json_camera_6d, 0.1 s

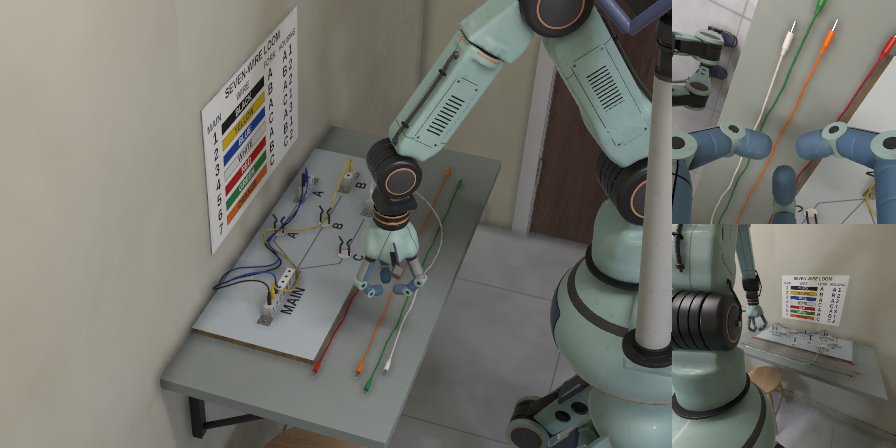R 87 111 1726, -1 79 62, -90 -27 33, 21, tips 0 -19 132, 16 9 132, -16 10 132. Base. Camera 1254, 2 -79 -61
{"arm": {"position": [0.087, 0.111, 1.726], "rotation": [-0.426, 0.555, -0.715, -0.905, -0.270, 0.330], "gripper": 0.021, "thumb": [0.000, -0.019, 0.132], "index": [0.016, 0.009, 0.132], "middle": [-0.016, 0.010, 0.132]}, "base": [0.000, 0.000, 0.000]}

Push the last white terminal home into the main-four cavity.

{"arm": {"position": [0.087, 0.158, 1.710], "rotation": [-0.287, 0.581, -0.762, -0.958, -0.181, 0.223], "gripper": 0.021, "thumb": [0.000, -0.019, 0.132], "index": [0.016, 0.010, 0.132], "middle": [-0.016, 0.009, 0.132]}, "base": [0.000, 0.000, 0.000]}
